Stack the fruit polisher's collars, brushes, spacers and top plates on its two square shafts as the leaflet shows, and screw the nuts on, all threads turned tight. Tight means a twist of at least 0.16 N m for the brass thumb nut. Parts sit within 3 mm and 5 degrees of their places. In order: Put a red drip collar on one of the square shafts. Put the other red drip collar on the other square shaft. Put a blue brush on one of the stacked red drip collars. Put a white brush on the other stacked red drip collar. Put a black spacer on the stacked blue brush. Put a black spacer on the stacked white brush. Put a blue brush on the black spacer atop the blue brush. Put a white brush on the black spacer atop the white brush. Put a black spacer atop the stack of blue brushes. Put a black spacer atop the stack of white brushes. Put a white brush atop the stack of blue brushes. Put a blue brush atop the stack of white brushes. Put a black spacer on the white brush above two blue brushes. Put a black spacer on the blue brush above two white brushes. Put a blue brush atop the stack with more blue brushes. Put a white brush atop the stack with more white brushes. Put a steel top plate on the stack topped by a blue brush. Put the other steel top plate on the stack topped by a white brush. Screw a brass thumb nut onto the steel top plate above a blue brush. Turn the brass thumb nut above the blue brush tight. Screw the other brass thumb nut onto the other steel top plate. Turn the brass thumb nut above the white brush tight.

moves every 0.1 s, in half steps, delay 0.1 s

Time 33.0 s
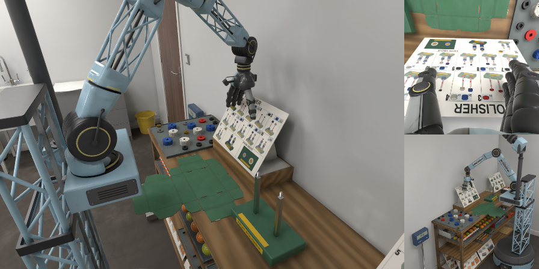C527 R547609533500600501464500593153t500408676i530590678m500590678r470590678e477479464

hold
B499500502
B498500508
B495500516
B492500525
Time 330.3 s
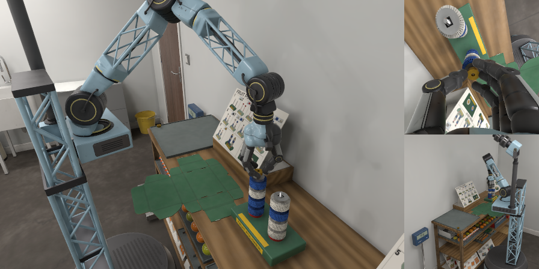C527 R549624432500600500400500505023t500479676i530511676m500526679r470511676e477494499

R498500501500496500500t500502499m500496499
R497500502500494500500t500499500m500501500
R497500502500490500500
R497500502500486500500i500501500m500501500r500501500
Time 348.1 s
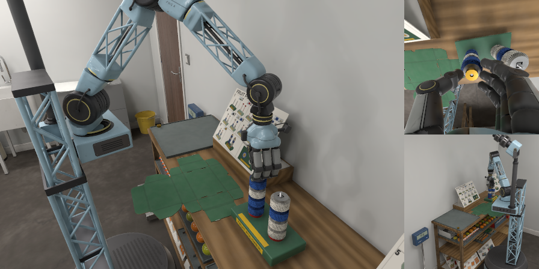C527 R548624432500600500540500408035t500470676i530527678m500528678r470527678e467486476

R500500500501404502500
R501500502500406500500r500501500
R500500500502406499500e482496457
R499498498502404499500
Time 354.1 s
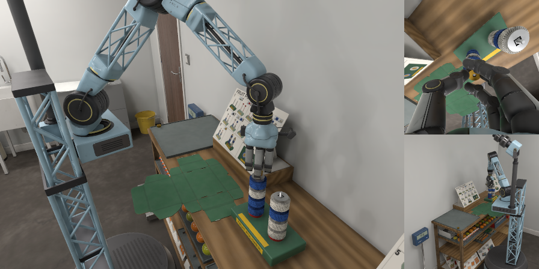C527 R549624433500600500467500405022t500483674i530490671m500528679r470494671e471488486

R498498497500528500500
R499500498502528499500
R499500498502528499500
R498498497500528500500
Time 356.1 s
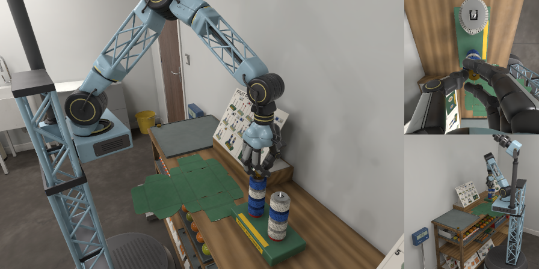C527 R549624432500600500406500465022t500482674i530489671m500528679r470493671e475492495

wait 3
R498498501t500515494m500479493
Rt500505498m500493498
Rt500499500m500500501
Ri500501500m500501500r500501500
Ri500502500r500502500
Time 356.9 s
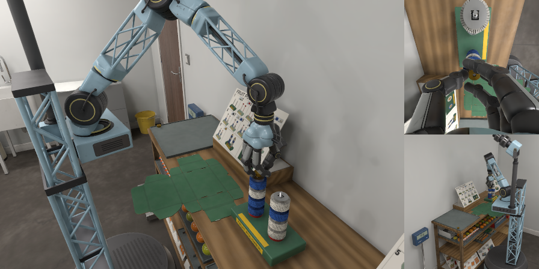C527 R549624432500600500407500463026t500481675i530489671m500530680r470493671e475492495

R500498500t500500499m500501499
Rt500498499i500504500m500503499r500504500
R500496500t500492500i500513503m500505499r500513503
R500484500t500487501i500523505m500507499r500521505
R496474505500498500500t500486501i500522505m500508499r500523505
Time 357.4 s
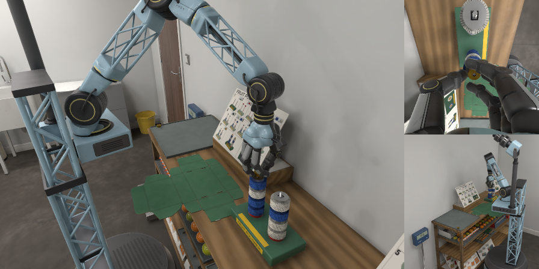C527 R549624432500600500407500463034t500477674i530498672m500534679r470502673e475492495

R482474531500486500500t500489501i500523504r500523504
R464484559501472502500i500521503m500503500r500518503
R454494577500464500500t500498501m500499500
R450502582500462500500
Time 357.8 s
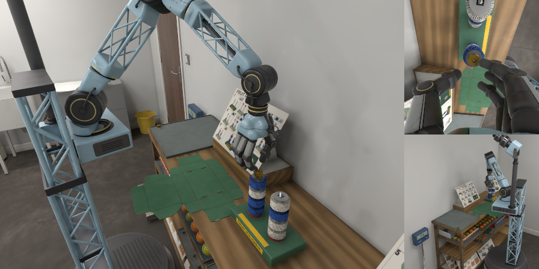C527 R544619440500600500413500451052t500465675i530526678m500540678r470528678e469487498

R450506582501462502500t500502500m500497500
R452506584501462502500t500502500m500497500
R453508583501462502500i500501500m500497500r500501500
R450510582501462502500m500497500
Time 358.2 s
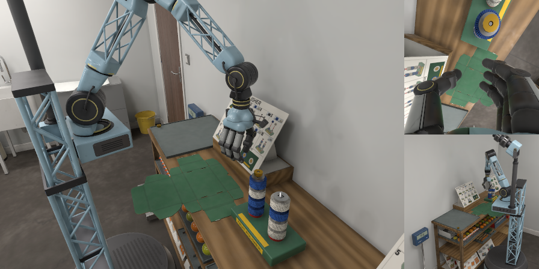C527 R534621458500600500430500428048t500466676i530531678m500537678r470531678e458479503

R450510582500462500500m500497500
R452510581500462500500m500497500
R450510582501462502500m500497500
R452512581501462502500
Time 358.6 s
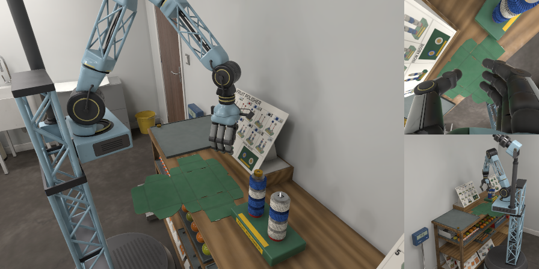C527 R522623477500600500457500410044t500466676i530531678m500533678r470531678e446472507

R452512581501462502500
R452510581501462502500m500499500
R450510582500462500500
R452512581500462500500
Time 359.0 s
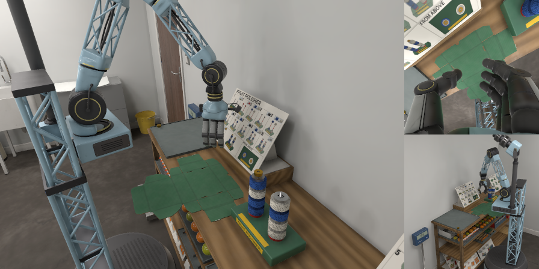C527 R512626495500600500484500401043t500466676i530531678m500532678r470531678e438468510

R450514582501462502500
R452514581501462502500
R452512581503462501500
R450512582503462501500
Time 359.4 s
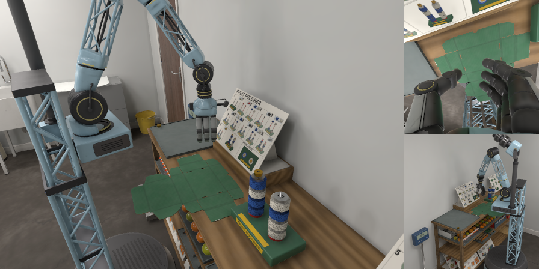C527 R503628510500600500509500400042t500466676i530531678m500532678r470531678e434467512

R452514581500462500500
R454514580500462500500
R450514582501462502500
R452512581501462502500
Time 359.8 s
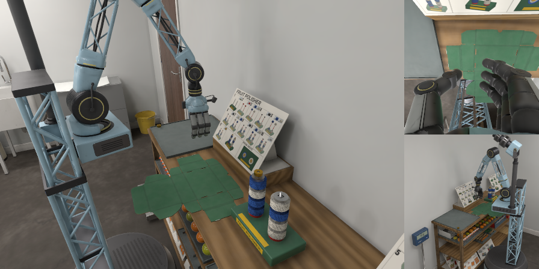C527 R492631527500600499536499407042t500466676i530531678m500532678r470531678e429466516

R452514581501462502500
R452514581503462501500
R452514581503462501500
R452514581500462500500
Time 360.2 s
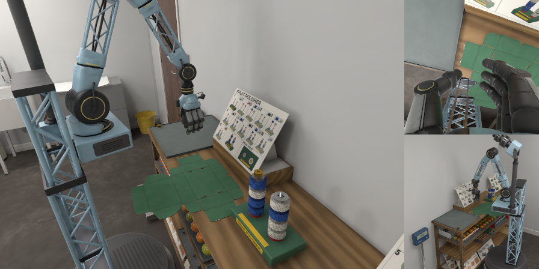C527 R481635547500600500564500423042t500466676i530531678m500532678r470531678e426466523

R452516581500462500500e497506525
R452516581501462502500
R454516580503462501500
R452516581503462501500
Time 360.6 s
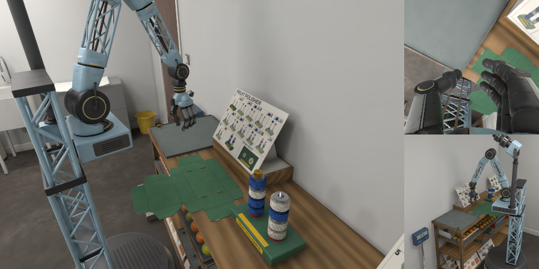C527 R472638562500600499581500441042t500466676i530531678m500532678r470531678e426468528

R450516582501462502500
R452516581501462502500
R454516580503462501500
R451518579502462499500
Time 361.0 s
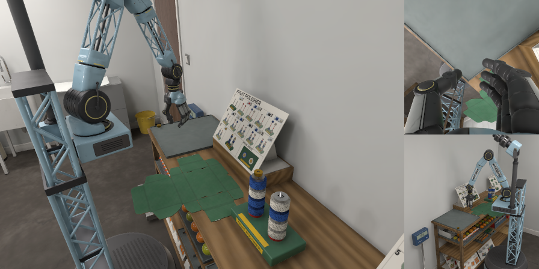C527 R460642581500600500595500470042t500466676i530531678m500532678r470531678e424471538

R452518581500462500500
R452518581501462502500
R455518581501462502500
R453518578501462502500
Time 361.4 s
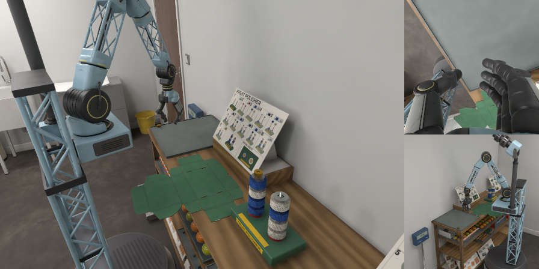C527 R450646599500600499600500498042t500466676i530531678m500532678r470531678e423476549

R451520579502462499500
R452522581502462499500
R454522580501462502500
R454522580501462502500
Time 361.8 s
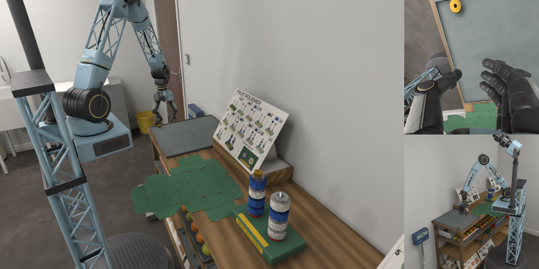C527 R440649614500600499597500523042t500466676i530531678m500532678r470531678e421480557

R456524579503462501500
R451526579502462499500
R453528578500462500500
R454530577501462502500e503544548
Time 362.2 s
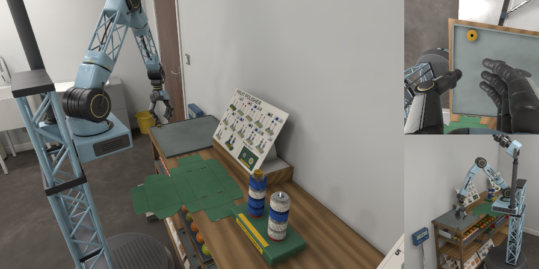C527 R430655631500600499587500549042t500466676i530531678m500532678r470531678e420488567

R459536569503464501500e506544546
R466538558502470499500
R476534540502482499500
R487526520503492501500
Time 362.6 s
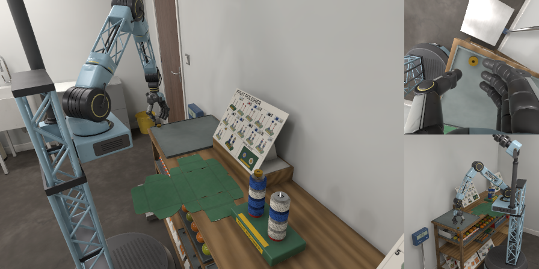C527 R422662644500600499573501569042t500466676i530531678m500532678r470531678e420497578

R496514505
hold
hold
hold
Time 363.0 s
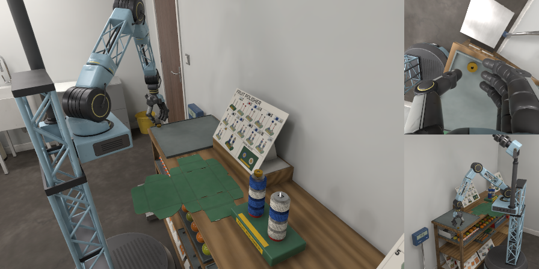C527 R421665646500600500571500570042t500466676i530531678m500532678r470531678e420500581

hold
hold
R500506500500508500500
R502512499500518500500
R503518501500528500500
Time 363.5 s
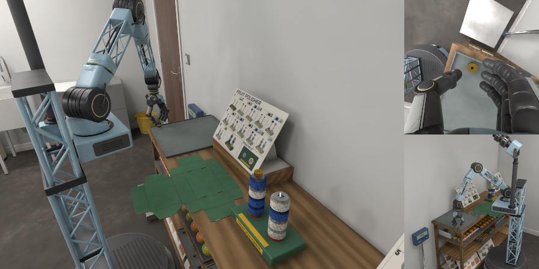C527 R421666646500600500574500567042t500466676i530531678m500532678r470531678e420500581

R503520501500532500500
R502530499500524500500
R502538499500512500500
R500532500
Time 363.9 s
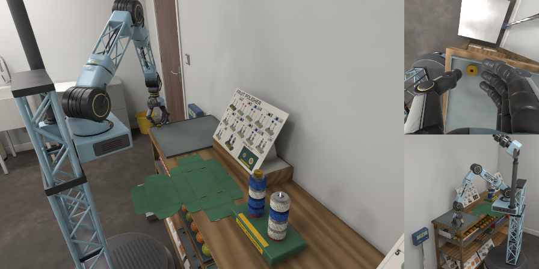C527 R422673646500600500586500552042t500466676i530531678m500532678r470531678e418505586

R500520500
hold
hold
hold
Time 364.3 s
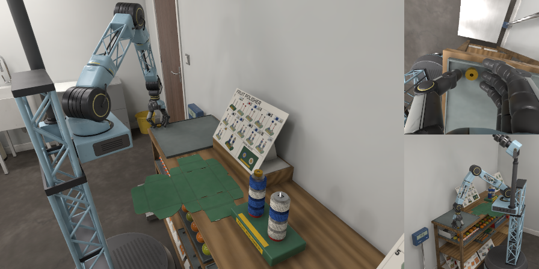C527 R422675646500600500586500551042t500466676i530531678m500532678r470531678e418507587

hold
Rt500501500i500498500m500498500r500498500
Rt500505500i500495500m500495500r500494500
Rt500508500i500492500m500492500r500491500
Rt500510500i500495500m500494500r500494500
Rt500505500i500495500m500495500r500494500
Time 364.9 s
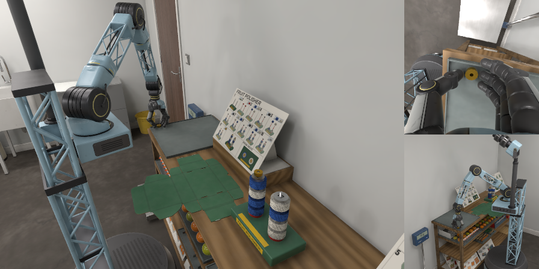C527 R422675646500600500586500551029t500473676i530525678m500525678r470524678e418507587

Rt500505500i500495500m500495500r500496500
Rt500501499i500499499m500498499r500499499
Rt500504498i500499499m500497499r500499499
Rt500507497i500499499m500496498r500498498
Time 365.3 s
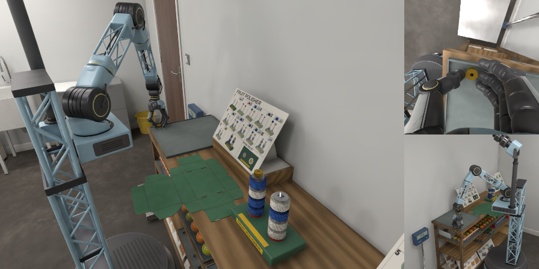C527 R422675646500600500586500551027t500474676i530522677m500524678r470521678e418507587

R499498498t500506498r500498499
R501492497t500506499i500498500m500494499r500498500
R502478496m500493498
R506466491500498500500t500504499
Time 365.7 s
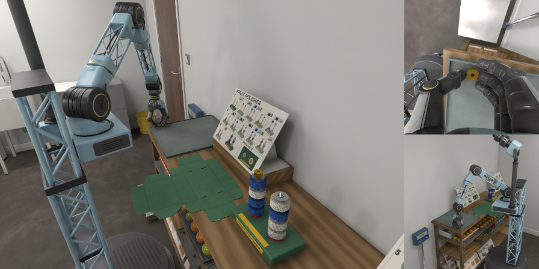C527 R422673646500600500586500551025t500477675i530520677m500526679r470519677e418505586

R521454465500492500500t500505499i500499500m500492498r500498500
R536448438498488501500i500499500
R547450417498486501500
R550456411500484500500i500499500m500491498r500499500
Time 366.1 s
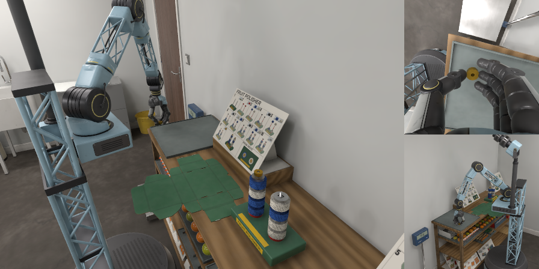C527 R427664637500600500582500557025t500477675i530519677m500525679r470517677e420498579

R550462408500484500500
R552464407498484501500
R554468406498484501500
R555468408498484501500e538464426
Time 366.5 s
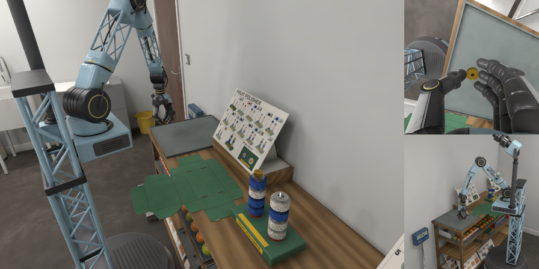C527 R438656618500600501575500566025t500477675i530519677m500525679r470517677e427487564

R554470406498484501500e536466422
R555470405497486499500e528468422
R553472404497486499500e524470423
R554472406498484501500e523472421
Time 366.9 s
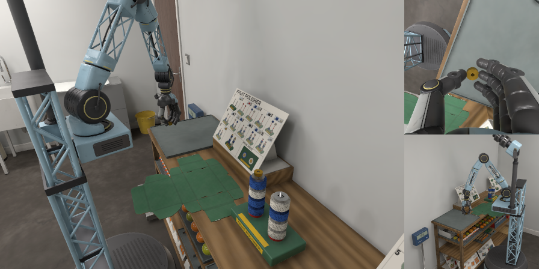C527 R450650598500600500567500574025t500477675i530519677m500525679r470517677e434480547

R554472406498484501500e521474422
R555472405498484501500e517474423
R552474407498486501500e509478425
R550476408498486501500e497480436
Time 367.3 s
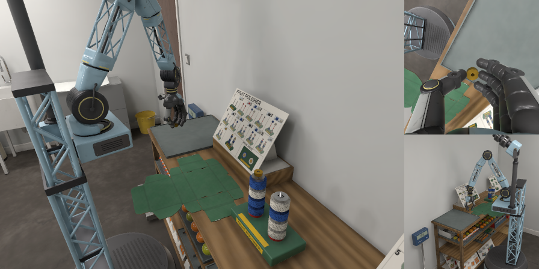C527 R461644577500600500557500582025t500477675i530519677m500525679r470517677e438473530

R553476409500484500500e484478449
R554476406500484500500e478478459
R554476406500486500500
R554476406497484499500
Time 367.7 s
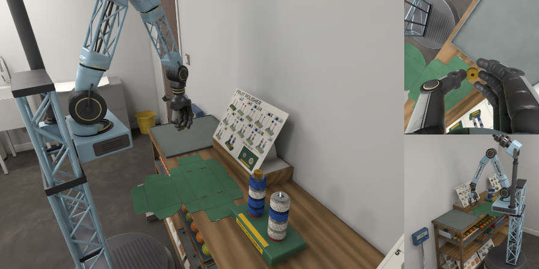C527 R474638555500600501547500588025t500477675i530519677m500525679r470517677e435468515

R554476403497484499500
R555476405500484500500
R554478406500484500500
R555478405497484499500
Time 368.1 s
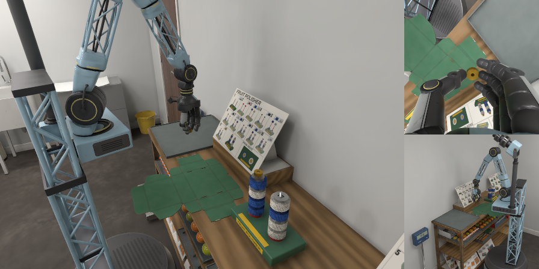C527 R484634537500600501537499593025t500477675i530519677m500525679r470517677e435466504

R555478405497486499500
R554478406500486500500
R554478403500484500500
R554478403497484499500i500499500m500490497r500499500
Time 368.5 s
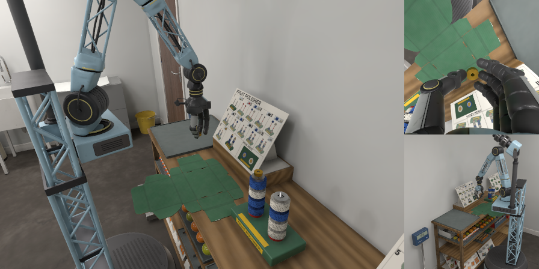C527 R496629517500600501526500596025t500477675i530519677m500525679r470517677e435465494

R554480406497484499500
R554480406499484498500
R554480403500486500500
R555480405500486500500
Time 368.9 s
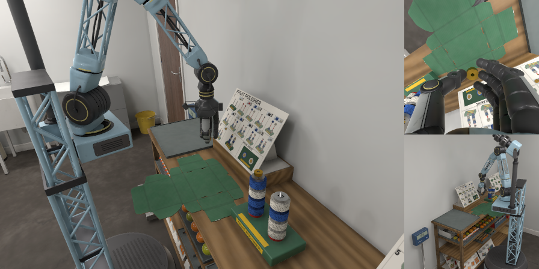C527 R508625497500600500514500599025t500477676i530518677m500525679r470516677e436466484

R555482405497484499500
R555482405497484499500
R555480405499484498500
R554482403500486500500
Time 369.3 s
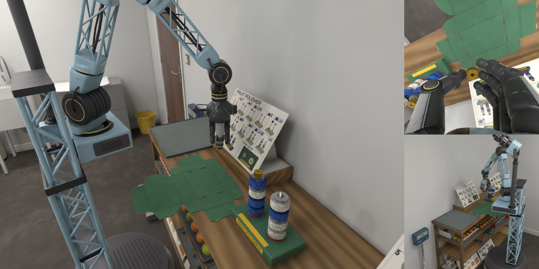C527 R519621476500600500503500600025t500477676i530518677m500525679r470516677e439468475

R554484403500486500500
R555484405499484498500
R555484405499484498500
R554484403499484498500
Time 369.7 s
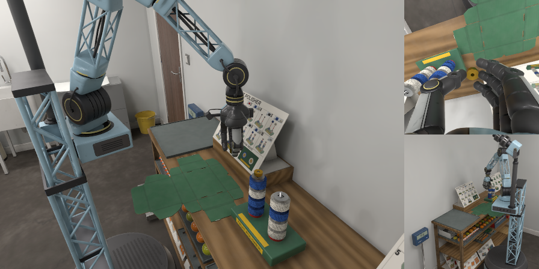C527 R531617456500600500491500600025t500477676i530518677m500525679r470516677e443472466

R556486402499484498500
R554488403499486498500
R555490405498486501500
R555490405497484499500
